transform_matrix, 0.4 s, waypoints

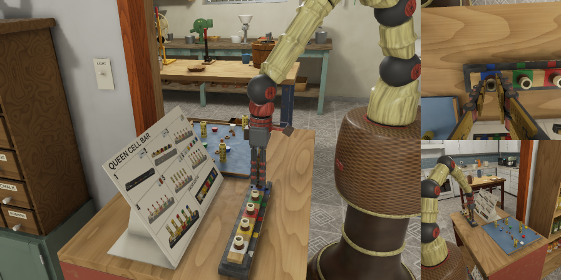R 573 246 74, 0 0 -100, 36 93 0, 19. Base. Camera 750 1093 595, -3 -91 -42, -100 5 -4
matrix: -0.934 0.356 0.001 0.573 0.356 0.934 0.000 0.246 -0.001 0.000 -1.000 0.074; gripper: 0.019
base: 0.000 0.000 0.000

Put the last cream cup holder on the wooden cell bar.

matrix: -0.937 0.348 0.001 0.573 0.348 0.937 0.000 0.246 -0.001 0.000 -1.000 0.071; gripper: 0.034
